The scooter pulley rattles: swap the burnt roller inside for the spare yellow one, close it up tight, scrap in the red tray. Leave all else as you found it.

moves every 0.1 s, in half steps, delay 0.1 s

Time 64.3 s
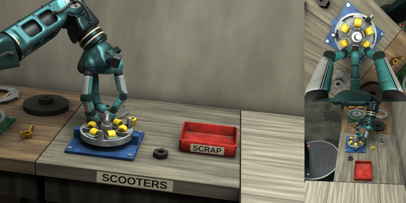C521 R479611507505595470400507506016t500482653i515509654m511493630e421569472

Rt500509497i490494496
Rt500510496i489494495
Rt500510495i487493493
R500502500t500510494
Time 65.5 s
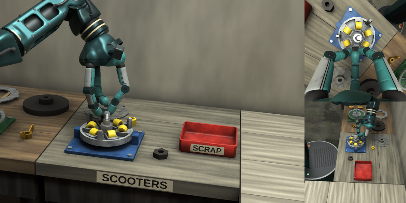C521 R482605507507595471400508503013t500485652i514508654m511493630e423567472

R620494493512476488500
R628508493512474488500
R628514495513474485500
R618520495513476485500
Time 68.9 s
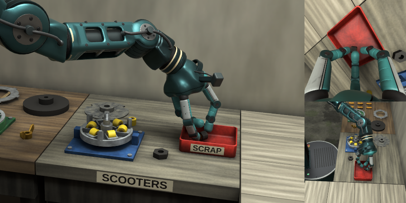C521 R532616505531595494408528472023t500476653i520512652m512493630e446552465

R482460509494498498500
R461452520490496496500
R431468535484494493500
R408490548478494489500
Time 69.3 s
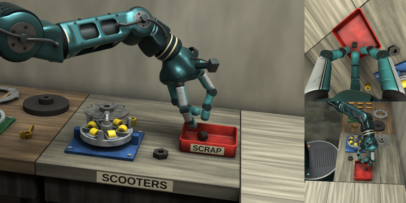C521 R529608507532594491409528470023t500476653i520512652m512493630e442557466

R396512552471494487500
R398524552472494489500
R408530548476494491500
R420530541480494491500
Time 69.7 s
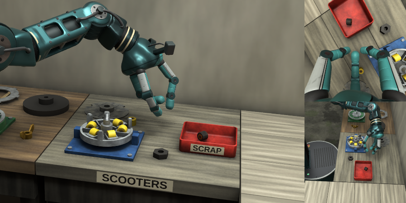C521 R508609517541588476413529460024t500476653i520512652m512493630e428564472

R437526533484496493500
R455520524488498494500
R477510513494498498500
hold
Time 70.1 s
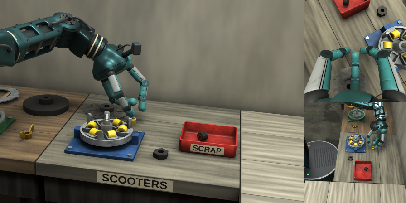C521 R495614524547582467416529454023t500476653i520512652m512493630e420563478

hold
hold
hold
R500510500
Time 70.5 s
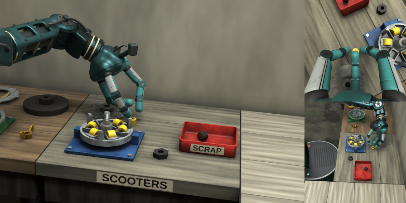C521 R494614524547582467416529453023t500476653i520512652m512493630e419563479

R498522498
R500524496
R500518498
R500510498
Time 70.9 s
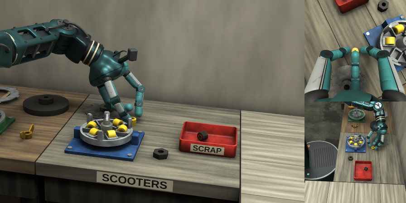C521 R494618524547582467416529453023t500476653i520512652m512493630e419563479

hold
hold
hold
Rt500506500i494497501
hold
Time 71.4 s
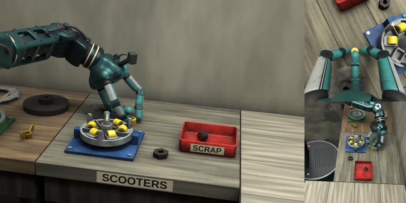C521 R494619524547582467416529453023t500476653i520512652m512493630e420563479

Ri494496500
Rt500502499i493496499
Rt500504498i491495498
Rt500506497
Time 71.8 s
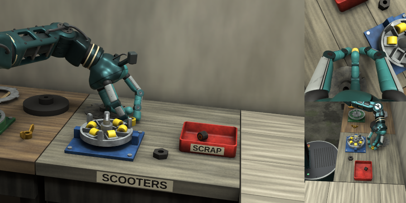C521 R494619524547582467416529453018t500481653i516509654m512493630e420563479

Rt500508496i490494496
Rt500510495i488493494
Rt500511494
Rt500512494
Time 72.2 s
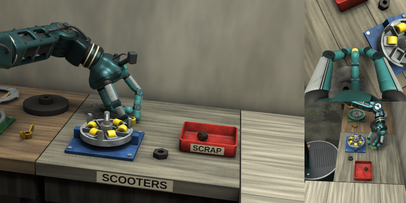C521 R494619524547582467416529453016t500482652i515509654m512493630e420563479

hold
hold
R500494500
R502484500502502500500
